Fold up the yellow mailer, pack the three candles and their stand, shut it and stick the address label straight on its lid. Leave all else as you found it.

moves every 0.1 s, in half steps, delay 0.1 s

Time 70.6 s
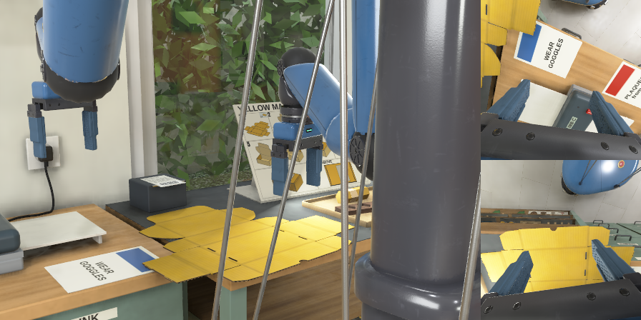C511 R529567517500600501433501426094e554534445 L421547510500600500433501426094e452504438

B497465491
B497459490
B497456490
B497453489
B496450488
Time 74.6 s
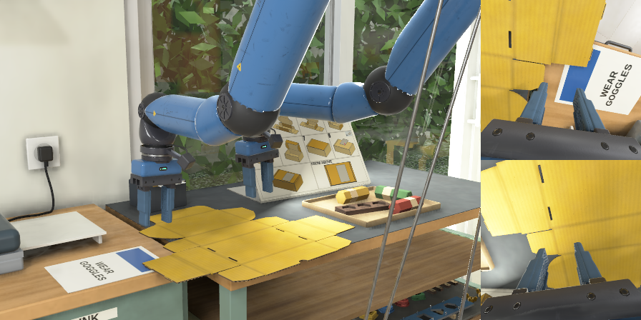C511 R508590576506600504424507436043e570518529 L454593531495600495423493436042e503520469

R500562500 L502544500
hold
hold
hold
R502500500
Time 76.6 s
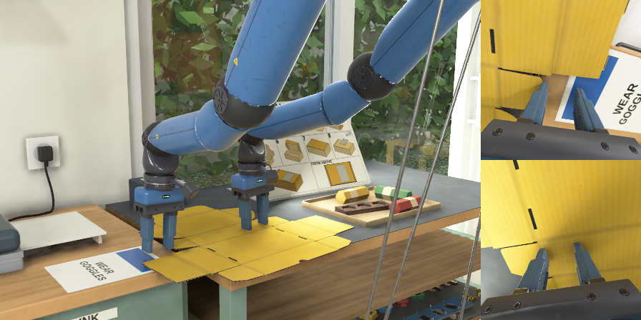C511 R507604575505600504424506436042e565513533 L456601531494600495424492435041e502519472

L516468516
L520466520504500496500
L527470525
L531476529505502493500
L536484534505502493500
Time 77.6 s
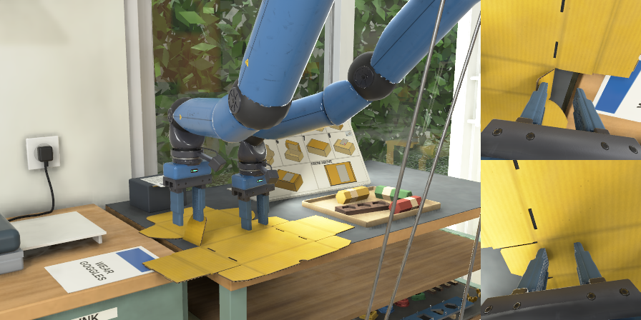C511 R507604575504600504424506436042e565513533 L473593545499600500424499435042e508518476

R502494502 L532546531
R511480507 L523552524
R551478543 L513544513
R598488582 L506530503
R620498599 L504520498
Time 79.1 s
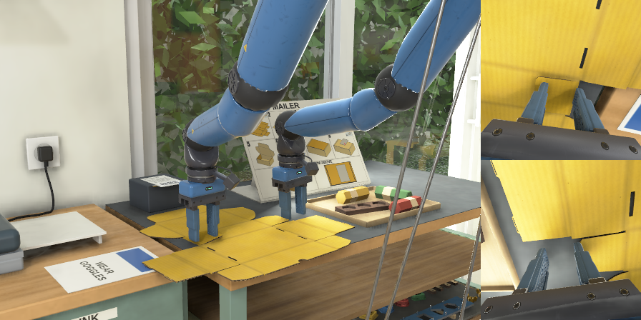C511 R532603596506600505424508436042e580519537 L478603551500600501424501435041e507513484

R487472491
R483470488
R478470484496500504500
R472472481494500505500
R467478476494498505500
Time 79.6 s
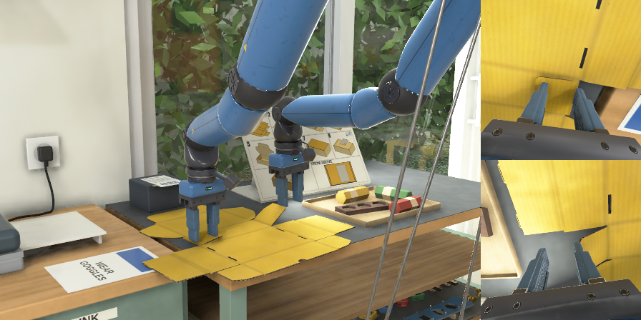C511 R529594593504600504424506436042e580521534 L478603551500600501424501435041e507512484

R460486470495500507500
R456496467495500507500
R452510463494500505500 L504520496
R450516463
R452522465
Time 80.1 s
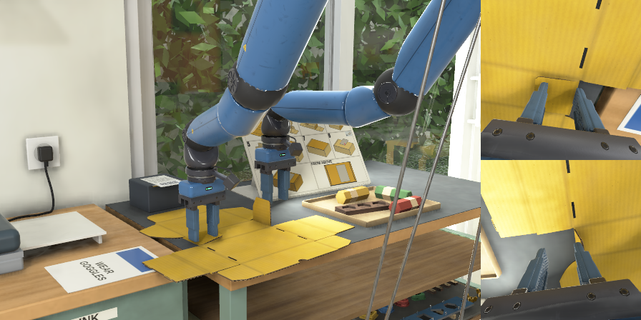C511 R517592583500600500424500435043e576520532 L478603551501600501424502435042e507512484

R456534469 L503516494
R467546474 L501506494
R476546483 L501492494
R494512497 L495472491
R511468509 L486456485
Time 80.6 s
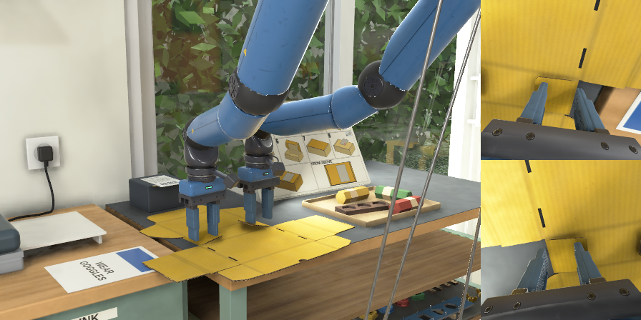C511 R509601578501600500424500435043e571517532 L477601550500600500424500435042e508515481

R526456517 L479454476
R529460521 L475458475
R514458515498500498500 L483456488496500498500
R497452506496500496500 L494454505493500495500
R492460503496500496500 L499460508
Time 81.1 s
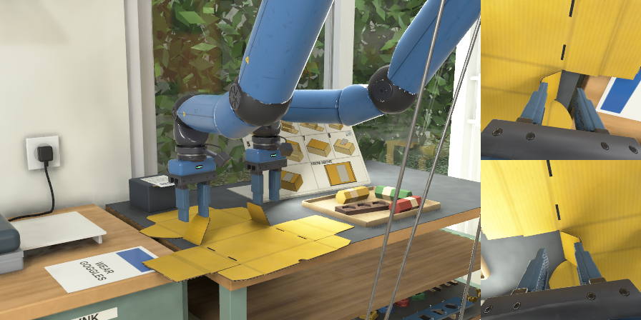C511 R513588581501600498424500435043e574519532 L473588547502600498424500435042e508517478

R496474500 L498472504
R500498498 L500498500
R502522498500500498500 L502520498
R502536498496500496500 L502536498496500496500
R502540498491500493500 L502542498491500493500
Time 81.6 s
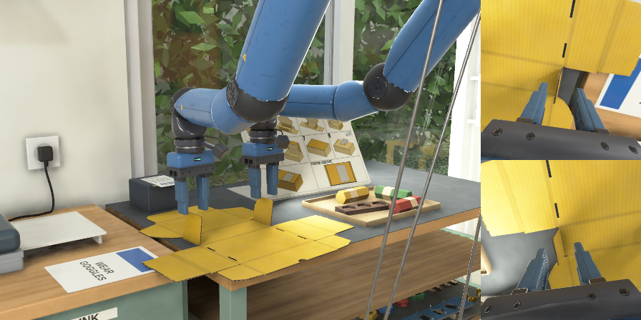C511 R513589581503600496424500435043e572517534 L473589547503600496424500435042e506515480

R500540500489500489500 L500542500489500489500
R500536500487500489500 L502536498487500489500
R502520500 L502518498
L502504498498500498500
R504498496500500500500
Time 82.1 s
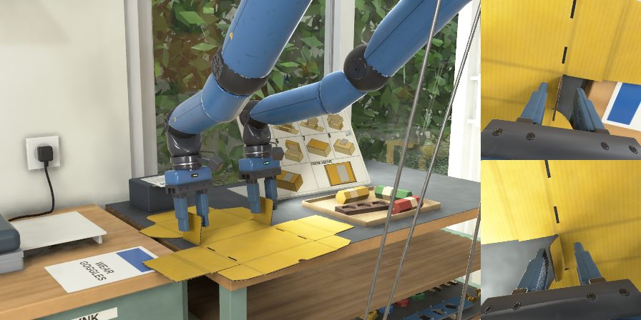C511 R513597581510599488424500435043e565509540 L473597547510599488424500435042e501506489

hold
hold
R498500502500500500460 L498500502500500500460
R499500506500500500460 L497502506500502500460
R499500506500500500460 L499500506500502500460
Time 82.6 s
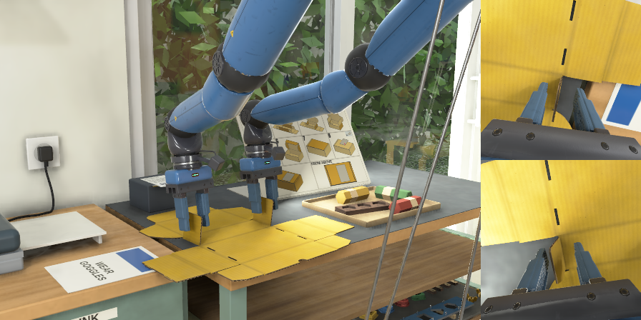C511 R513596581510599488424500435042e565509540 L473596547510599488424500435042e501505489

R500500502500500500464 L502500500500500500500
L502498498
R501498494 L500498496500500500469
R492498481 L492498483
R484500470 L484500470
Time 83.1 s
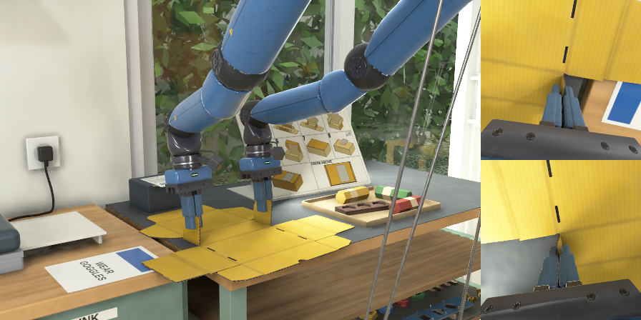C511 R513596580510599488424500436006e564509540 L473596546510599488423500436006e501506488

R489502475507500505500 L489502475507500505500
R501500488513500511500 L500502486513500511500
R509498491520500518500 L509500489520500518500
R511498489529500525500 L513500488527500525500
R515498486536500530500 L515500486536500530500
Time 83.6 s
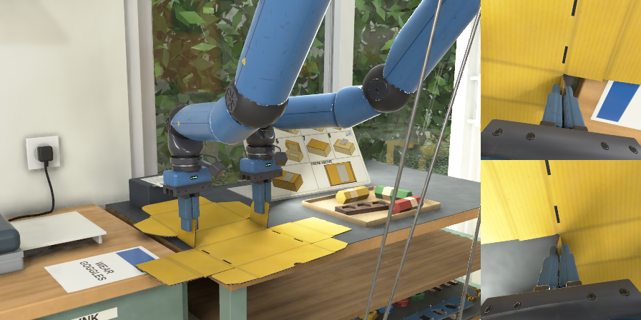C511 R512596576497600503423500436006e577522527 L472595542497600503424500436006e510522470

R514500484540500534500 L514500484540500534500
R514502482542500535500 L514504482542500535500
R516504482544500535500 L514504482542500537500
R516506484544500537500 L514508482542500537500
R516508484542500537500 L514510482544500537500
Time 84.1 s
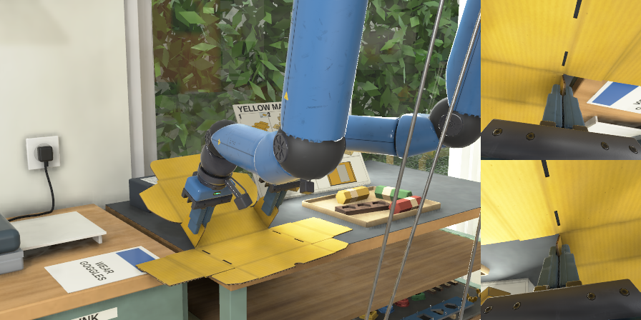C511 R516594571465583542423500436006e604534506 L476594537464584542424499435006e527534440

R515510486540500534500 L514512484540500534500
R513512488536500530500 L513512487536500530500
R509510489527500523500 L511512491527500523500
R503508492511500511500 L508508497513502511500
hold
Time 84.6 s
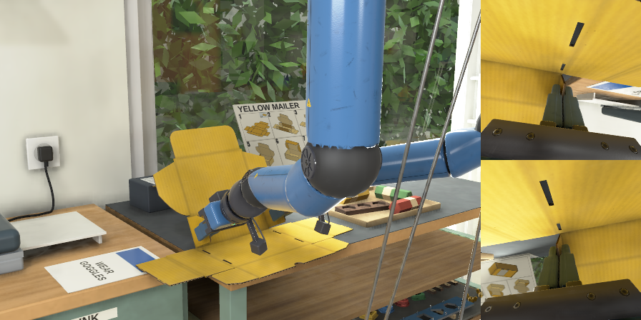C511 R519596568447557563423500436006e617534498 L478596534446557563424499435006e533534426

hold
hold
R500506500500500498536 L502506500500500498536
hold
hold
hold
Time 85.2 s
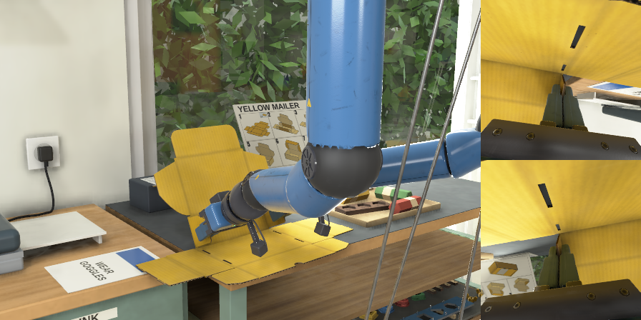C511 R519596568447557563423500436006e617534498 L479596534447557562424500435016e533534426

hold
L500500502
hold
hold
hold
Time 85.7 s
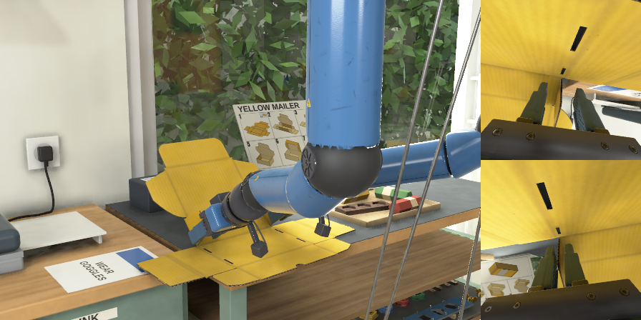C511 R519596568447557563423500436031e617534498 L479596534447558562424500435042e533534426

hold
hold
hold
R509490491494500497500 L507488487494500497500
R528468467482500484500 L522466459480500486500
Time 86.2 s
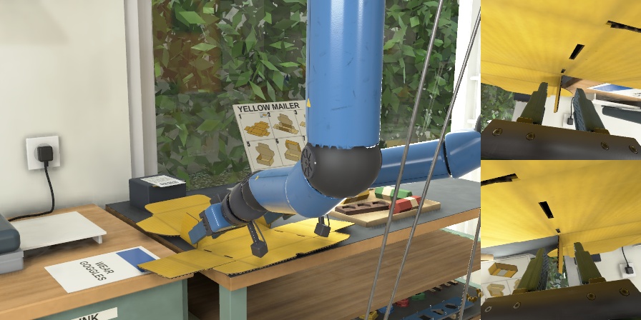C511 R519596568448558563423500436042e618534498 L479596534447558562424500435042e533534425

R538460445471502471500 L531460436467498474500
R535476438460502462500 L524478423454498463500
R531494436451500455500 L511498418445498458500
R523504439448500451500 L503508421441498454500
R520508443448502450500 L497510422439498455500
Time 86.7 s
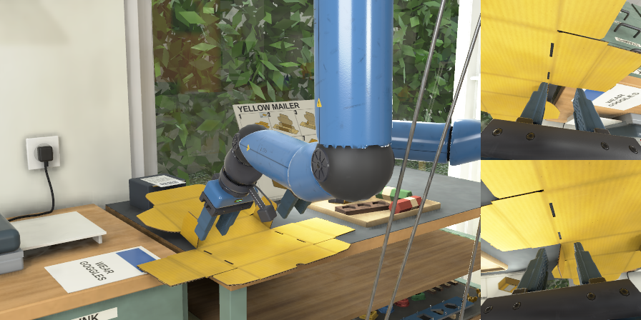C511 R528590552472589537423502436042e615534499 L484590514469590532424497435042e534534425

R524510441448502450500 L497510416439498455500
R528516441457502457500 L496518412450496465500
R531536440477502476500 L492536414476498487500
R528544448495500492500 L494544430498500500500
R519524472 L499526460502500504500
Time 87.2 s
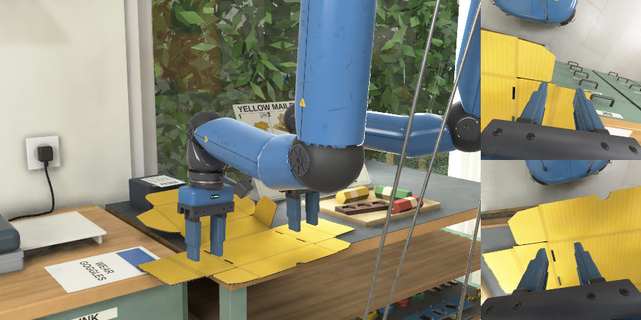C511 R535597537505600504424506436042e607534503 L483597492496600494424494436042e532534429

hold
R500502502
hold
hold
hold
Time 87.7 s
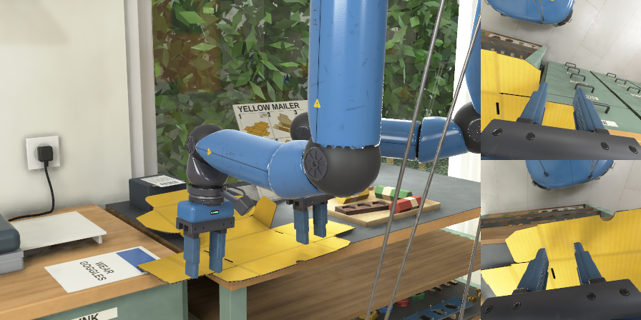C511 R536599535505600505424507436042e607534502 L483599490495600495424493436042e533534428

R500496498 L500498496
hold
L500500500
hold
R498502502
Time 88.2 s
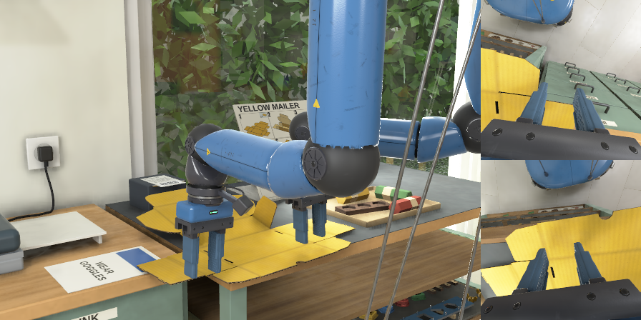C511 R536598535505600505424507436042e607534502 L482599489495600495424493436042e533534428

hold
R502514496500502500500 L500512498500502500500
R503530492500504500500 L500528496
R503528494 L500530498500502500500
R502518498 L502518502
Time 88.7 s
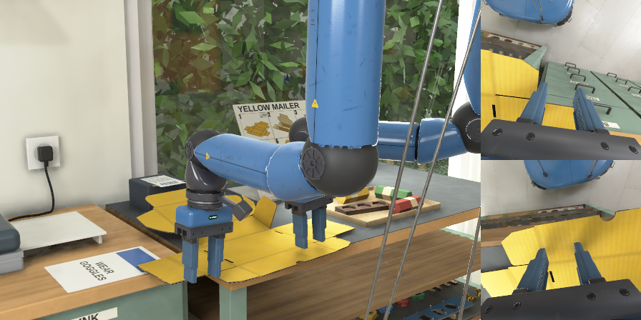C511 R536603534505600504423507437042e607534502 L482603489495600495423493436042e532534429

R500514500 L507508507
R500512500 L513502511
R500512500 L511492509
L507484505
L507478507
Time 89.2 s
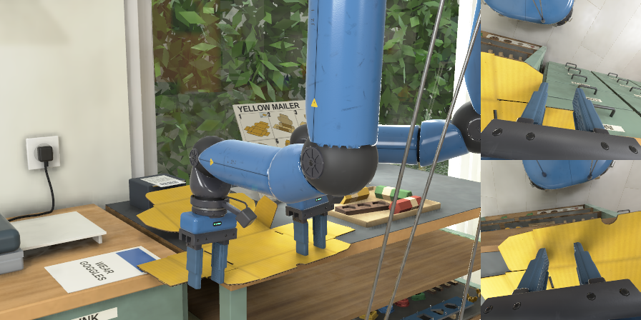C511 R536605534505600504423506437042e607534502 L484604490494600495423492437041e532534429

L509472509
L513468513
L518466516504500498500
L525468521506500495500
L529472525505502493500
